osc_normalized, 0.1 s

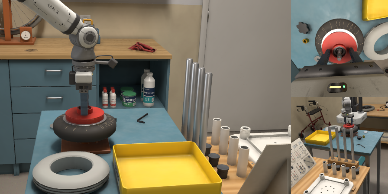R 546 235 127, 0 0 -100, -7 -100 0, 64. Base. Camera 511 -932 534, 18 94 -30, 98 -18 4

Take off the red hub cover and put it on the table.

[0.002, -0.004, 0.000, 0.000, 0.000, 0.000, 0.35, 0.000, 0.000, 0.000]
